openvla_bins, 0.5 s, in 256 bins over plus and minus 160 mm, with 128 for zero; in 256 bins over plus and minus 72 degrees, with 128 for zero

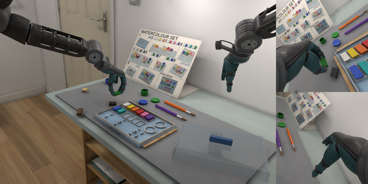R 329 -34 904, -3 92 40, 19 -39 90, 96, tips 15 -12 123, 21 106 124, 4 106 125, -13 107 122. L -95 -3 1093, -3 91 40, -71 26 -66, 27, tips 15 -25 124, 23 -67 126, 7 -67 125, -10 -42 57. Base. Camera 507, 3 -91 -41

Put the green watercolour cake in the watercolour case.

128 128 128 128 128 128 255 128 128 128 128 128 128 128 128 128 128 128 128 155 161 58 128 131 129 34 128 128 128 128 128 128 128 128 128 128 128 128 128 128 128
